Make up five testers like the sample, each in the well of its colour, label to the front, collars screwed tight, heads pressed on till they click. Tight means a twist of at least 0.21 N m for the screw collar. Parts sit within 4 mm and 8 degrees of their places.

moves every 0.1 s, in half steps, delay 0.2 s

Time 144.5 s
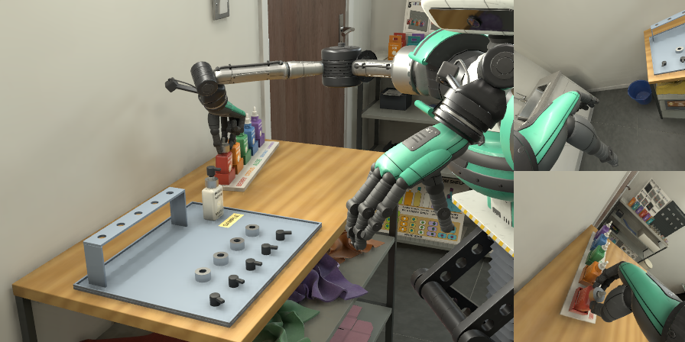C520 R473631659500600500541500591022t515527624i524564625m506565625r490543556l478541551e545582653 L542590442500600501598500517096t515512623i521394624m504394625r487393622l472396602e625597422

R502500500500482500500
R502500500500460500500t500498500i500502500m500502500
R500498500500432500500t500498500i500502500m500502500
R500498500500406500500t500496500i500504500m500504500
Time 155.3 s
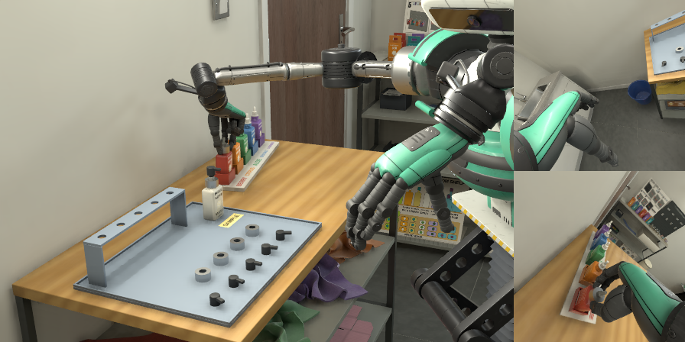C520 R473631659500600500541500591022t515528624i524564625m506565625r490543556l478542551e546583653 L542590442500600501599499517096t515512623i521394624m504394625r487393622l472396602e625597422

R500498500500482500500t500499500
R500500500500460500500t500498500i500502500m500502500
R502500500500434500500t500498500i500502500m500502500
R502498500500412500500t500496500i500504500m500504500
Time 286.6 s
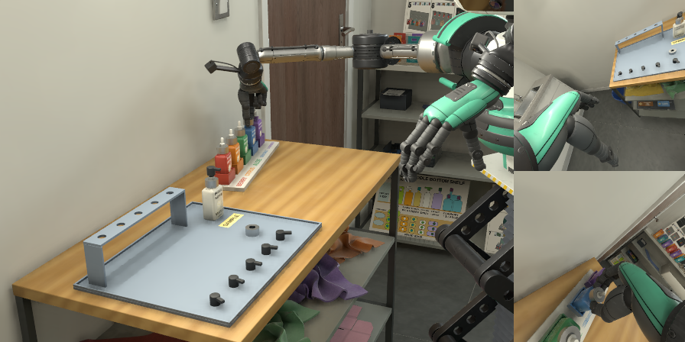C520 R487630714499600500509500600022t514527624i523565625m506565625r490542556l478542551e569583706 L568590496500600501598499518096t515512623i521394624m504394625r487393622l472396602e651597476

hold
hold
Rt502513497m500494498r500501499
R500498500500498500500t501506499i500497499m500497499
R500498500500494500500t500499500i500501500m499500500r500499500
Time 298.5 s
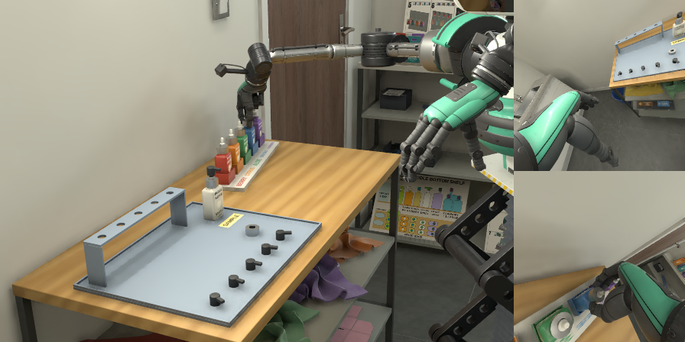C520 R486631714500600500464500593027t515525625i525567626m506568626r490543556l478542551e578582714 L568590496500600501598499518096t515512623i521394624m504394625r487393622l472396602e651597476

R500498500498402500500i499502500r500499504l501498505
R500498500498404502500m501501500r500501505l500500503
R500500500498406502500r500499505
R500498502498408502500l500500502
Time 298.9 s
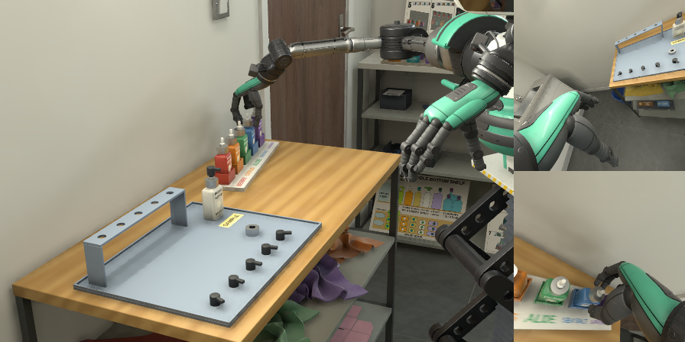C520 R487631714502600500411501547037t515520625i524572626m506573626r490541560l478540555e591579722 L568590496500600501598499518096t515512623i521394624m504394625r487393622l472396602e651597476

R499498504498410502500r500500502
R498498502498410502500r500500501
R498500502498408500500l501500501
R498500500498408500500e430510463
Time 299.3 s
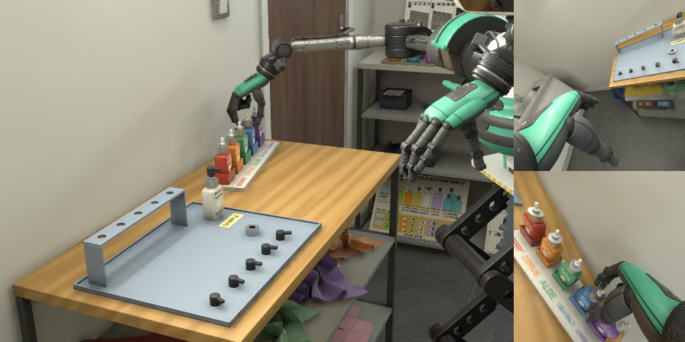C520 R487631714501600501402501481037t515521625i524573626m507573626r490540565l478540558e593579723 L568590496500600501598500518096t515512623i521394624m504394625r487393622l472396602e651597476

R498500500498412500500l500499501
R498496500500428502500l500499501
R502500498500460500500
R502500498
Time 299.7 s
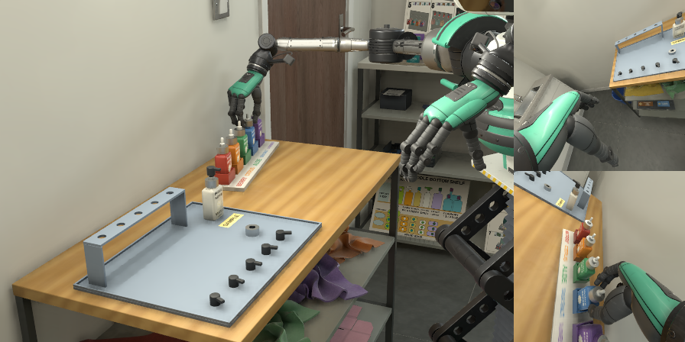C520 R486630715500600500435500424037t515521625i524573626m507573626r490540566l479540559e580581715 L568590496500600501598500518096t515512623i521394624m504394625r487393622l472396602e651597476

R502500500500498498500
hold
hold
Rt500505500i500495500m500494500
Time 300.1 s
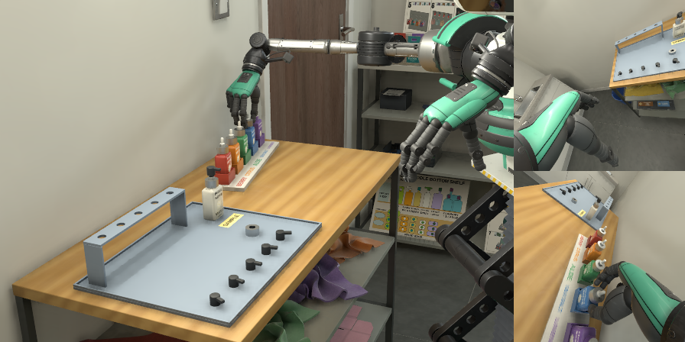C520 R486631714500600500449500414037t515521625i524573626m507573626r490540566l479539560e574582710 L568590496500600501598500518096t515512623i521394624m504394625r487393622l472396602e651597476

Ri500494500
R500498500t500505500i500494500m500494500
Rt500505500i500494500m500494500
Rt500505500i500494500m500494500
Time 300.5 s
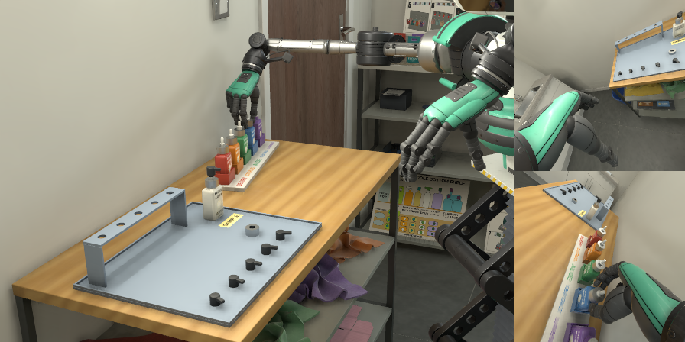C520 R486631714500600500449500414030t515524625i524569626m507569626r490540566l479539560e573582710 L568590496500600501598499518096t515512623i521394624m504394625r487393622l472396602e651597476

Rt500500499i500494500m500499500
R500500500t500505499i500498499m500497498
R500500500500504500500t501511497i499497498m499495497r500500498l500501498
R500500502502524500500t501517496i499495498m499493497r500500497l501500497
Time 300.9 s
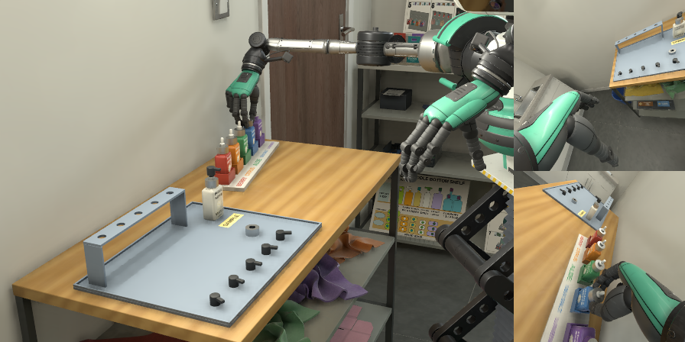C520 R486630714500600500449500414024t515525625i524564626m507565627r490540566l479539560e573582710 L568590496500600501598499518096t515512623i521394624m504394625r487393622l472396602e651597476

R502500502502546500500i499494498l501501497
R504500501500570502500i499493498m500493497r500500497l501501497
R502500500500588502500m500492497r500500497
R502500500500594502500l500500498
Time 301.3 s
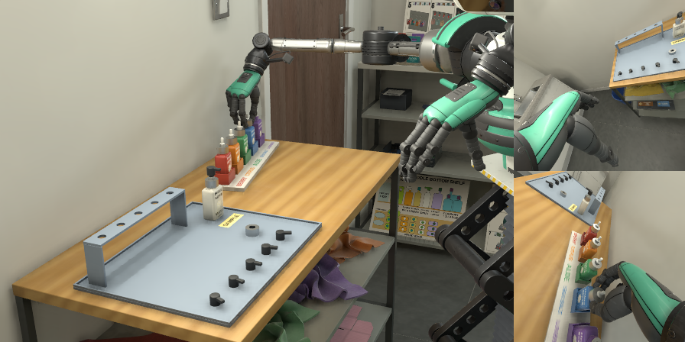C520 R486631714501600501435501424022t515528624i524564625m506565625r490540563l479539557e579582715 L568590496500600501598499518096t515512623i521394624m504394625r487393622l472396602e651597476

R500500498500592502500r500500497l500500498
R500500498500590502500
R500500500500590502500t503515496r500501497l500501498
R502500500500592502500
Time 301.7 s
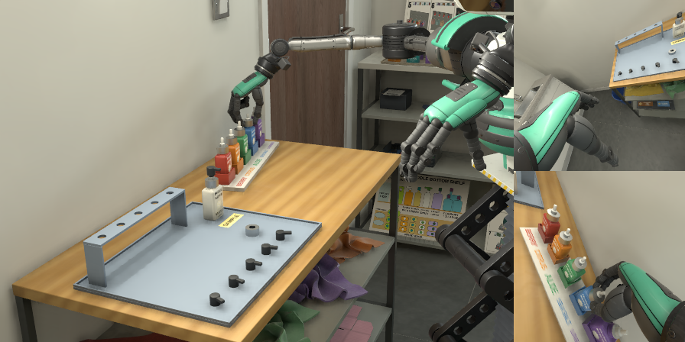C520 R486631714501600501402501479022t514527624i524564625m506565625r490540560l479540554e593579722 L568590496500600501598499518096t515512623i521394624m504394625r487393622l472396602e651597476

R500500500500596500500
R500500500500598500500r500501499l500501498
R500500498500598500500e440510471
R500500498500600498500
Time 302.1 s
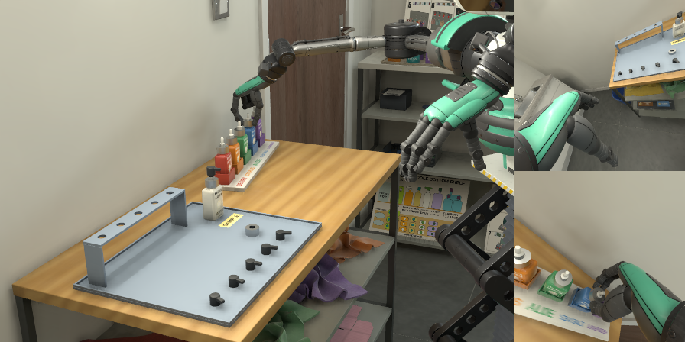C520 R486631714500600500410500544022t515527624i524564625m506565625r490541558l478541552e592579722 L568590496500600501598499518096t515512623i521394624m504394625r487393622l472396602e651597476

R500500500502600498500r499501499
R500500498502600498500e423508443
R500498498500598498500
R502498498500574498500
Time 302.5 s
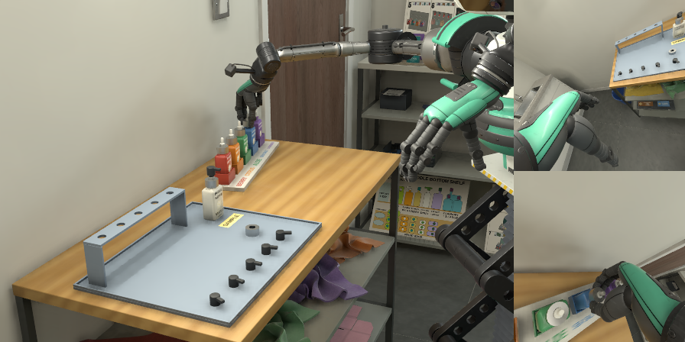C520 R486631714499600499462500592022t515527624i524564625m506565625r490542557l478542551e579582715 L568590496500600501598500518096t515512623i521394624m504394625r487393622l472396602e651597476

R503500496500536498500
R502500498500510498500
R502498500
Rt502514496r500501499
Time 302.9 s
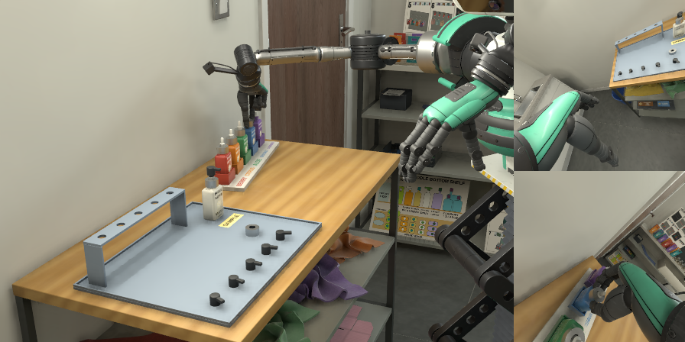C520 R486631714499600500512500599022t515528624i524564625m506565625r490542556l478542551e568583705 L568590496500600501598499518096t515512623i521394624m504394625r487393622l472396602e651597476

Rt501507498i499497499m500497499
R500498500500498500500t500499500i500501500m500501500r500499500
R500498500500484500500r500499500
R502500500500464500500t500499500i500502500m500502500
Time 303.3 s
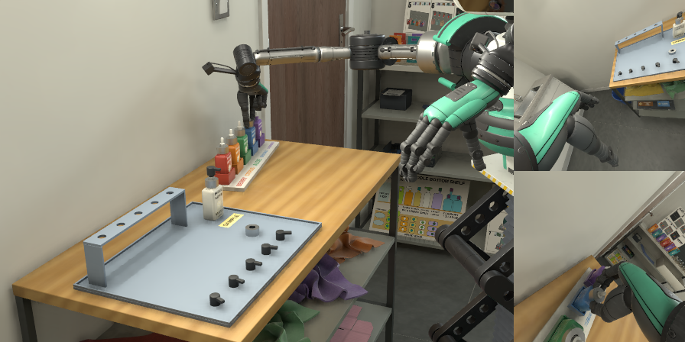C520 R486631714500600500512500599023t515527624i524564625m506566625r490543556l478542551e568583705 L568590496500600501598499518096t515512623i521394624m504394625r487393622l472396602e651597476

R502500500500440500500t500498500i500502500m500502500
R502500500500418500500t500497500i500503500m500503500
R500498500498406500500t500494500i500506500m500505500r500500503l500499501
R500498500498402500500t500496500r500499503l501498505
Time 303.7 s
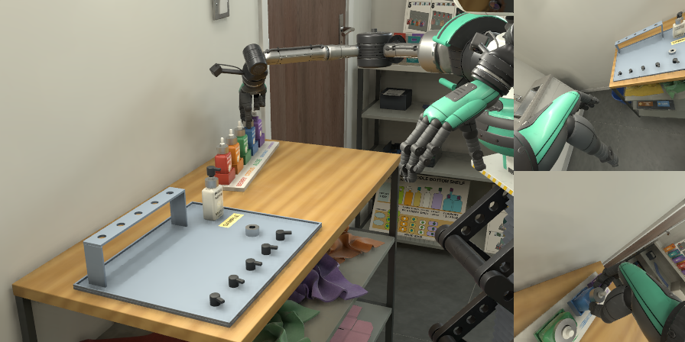C520 R486631714500600500480500598028t515525624i524567625m506568626r490542556l478542551e573583710 L568590496500600501598499518096t515512623i521394624m504394625r487393622l472396602e651597476

R500500498500400500500i500504500r500499507l500498504
R502500498500400500500r500500505l501498506
R500498500498402500500r500500503
R500498502498406500500r500500502l501500504
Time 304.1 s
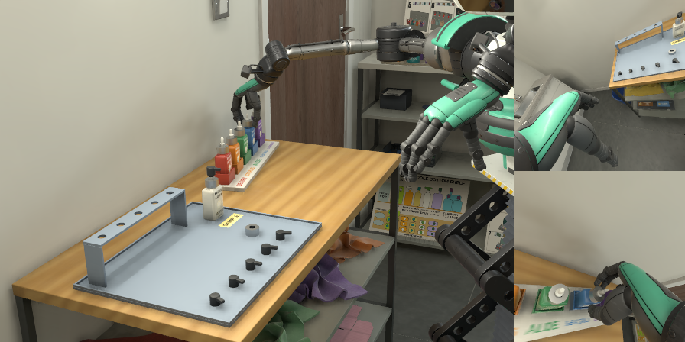C520 R486631714501600501420500560037t515520624i524573625m506573626r490541561l478540555e588581720 L568590496500600501598499518096t515512623i521394624m504394625r487393622l472396602e651597476

R500498502498408502500r500500502l500500502
R500500502498410502500r500500502
R499500504498410502500r500500502
R498500502498408500500e457506480
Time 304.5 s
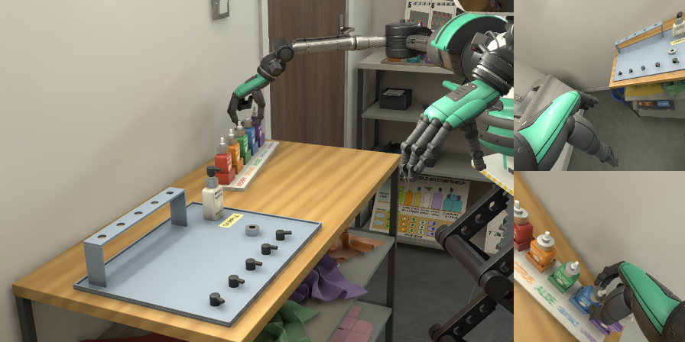C520 R487631714501600501400501495037t515520624i524573625m506573626r490541564l479539559e594579723 L568590496500600501598499518096t515512623i521394624m504394625r487393622l472396602e651597476

R498498500498408500500r500499501
R496496499498410502500
R498502500500416500500
R500500498500446500500
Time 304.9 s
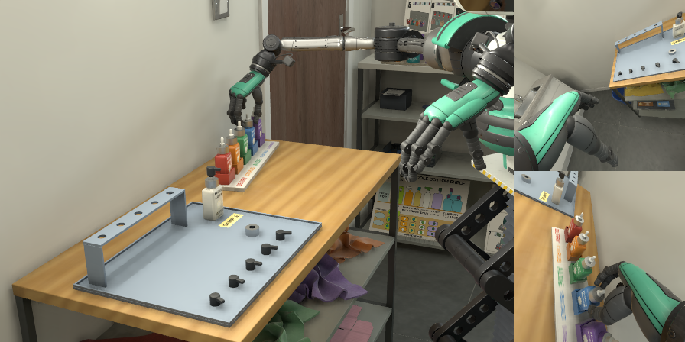C520 R486631714500600500424501435037t515520624i524573625m506573626r490540566l478539559e586580719 L568590496500600501598500518096t515512623i521394624m504394625r487393622l472396602e651597476

R502500498500478498500
hold
hold
R500498500t500502500i500498500m500497500
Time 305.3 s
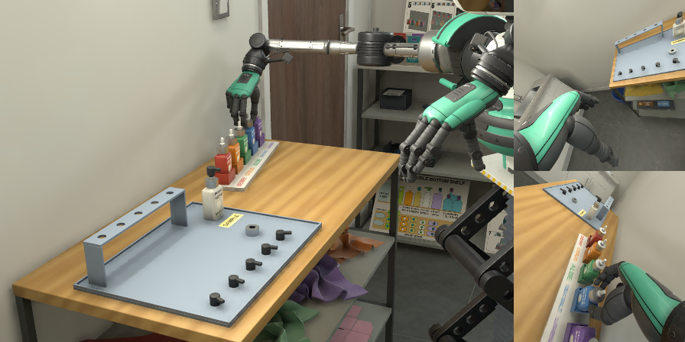C520 R486631714500600500450500414037t515520624i524573625m506573626r490540566l478539559e574582710 L568590496500600501598499518096t515512623i521394624m504394625r487393622l472396602e651597476

Rt500505500i500495500m500494500
Rt500505500
Rt500505500i500495500m500494500
Rt500504500i500495500m500494500
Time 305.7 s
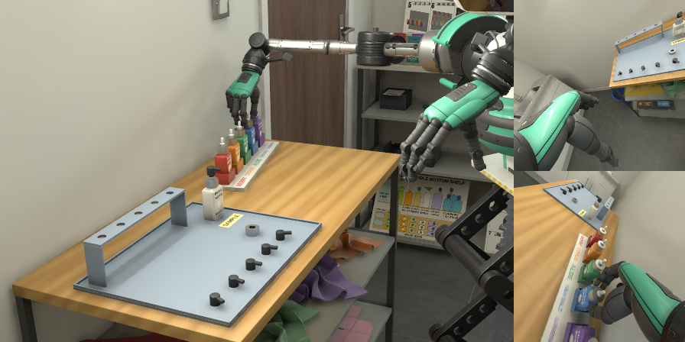C520 R486631714500600500449500414031t515523624i524570625m506569626r490540566l478539559e573582710 L568590496500600501598499518096t515512623i521394624m504394625r487393622l472396602e651597476

Rt500504500i500495500m500494500
Rt500499500i500495500m500500499
R500500500500504500500t500503499i499499499m500497498
R500502502500524500500t501510498i499498499m500495498r500500499l501500499
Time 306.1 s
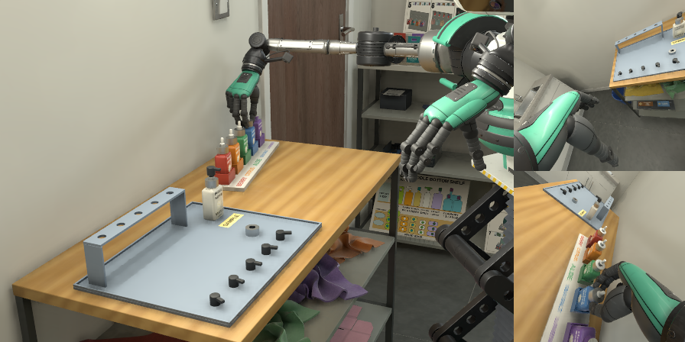C520 R486631714500600500449500414024t515525625i524565626m506565626r490540566l478539559e573582710 L568590496500600501598499518096t515512623i521394624m504394625r487393622l472396602e651597476

R502500502500548500500t501515497i499496499m500492498r500500497l501500497
R504500503500572502500t501513497m500493498
R502500500500588502500t501513497i499494499m499492497r500500497
R502500500500594502500t501513497i499494498m499491497r500500497l501501497
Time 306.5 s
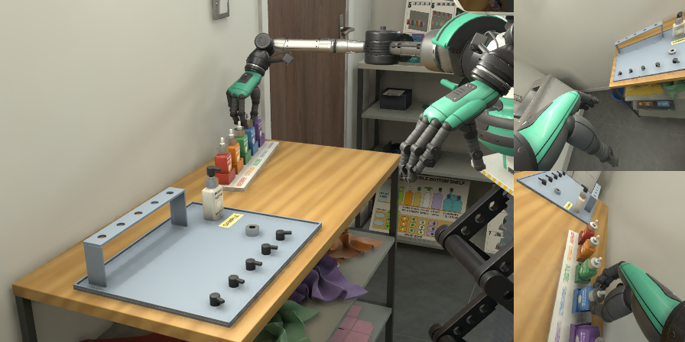C520 R486631714501600501430501428023t515527624i524565625m507565626r490540564l479539557e579582715 L568590496500600501598499518096t515512623i521394624m504394625r487393622l472396602e651597476

R502500498500592502500t502514496i499493498
R502500498500590502500i499494498r500500497
R500500500500588500500r500500497l500500498
R500500500500592500500l500500498
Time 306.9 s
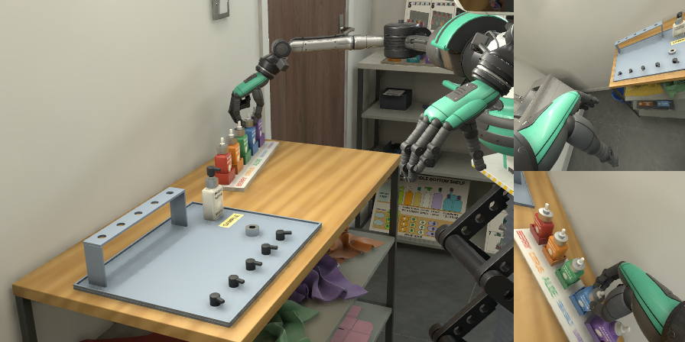C520 R487631714501600500401501487022t514527624i524564625m506565626r490540561l479540554e593579722 L568590496500600501598499518096t515512623i521394624m504394625r487393622l472396602e651597476

R500500500502596500500
R500500500502598500500r500501498l500501499e455506479
R500500500502598500500
R500500500502600500500
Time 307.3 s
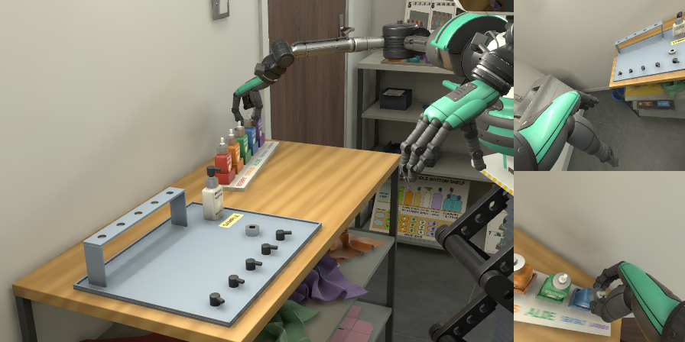C520 R487631714500600499415500552022t515527624i524564625m506565626r490540558l479540552e592579722 L568590496500600501598499518096t515512623i521394624m504394625r487393622l472396602e651597476

R500500498500600498500r499501499l500501499
R500500498500600498500e419508442
R500500498500598498500
R500498498500574498500r500502499
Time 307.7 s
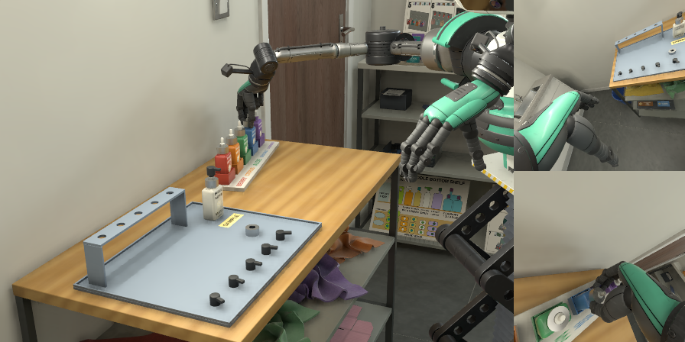C520 R487631714499600499471501596022t515527624i524564625m506565626r490541557l478541551e580582715 L568590496500600501598499518096t515512623i521394624m504394625r487393622l472396602e651597476

R503500496500536498500
Rt501512497i499495499m500492497
Rt501510498i500496499m500493497
hold
